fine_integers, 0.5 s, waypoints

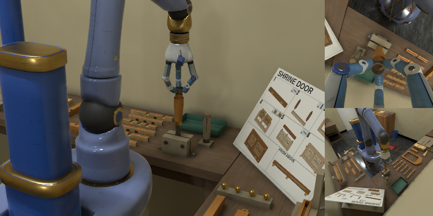R 420 -36 228, 1 -1 -100, 0 100 -1, 24, tips 0 -21 146, 15 9 146, -18 10 146. Base. Camera -808 -655 723, 81 45 -38, 49 -87 1
41997,-3624,22768,-29,31286,-148,2373,0,-2088,14576,1545,877,14570,-1817,1043,14581,0,0,0

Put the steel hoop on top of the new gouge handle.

41990,-3528,21400,-14,31137,-273,874,0,-866,14029,45,77,13770,-217,-57,13681,15,2,0
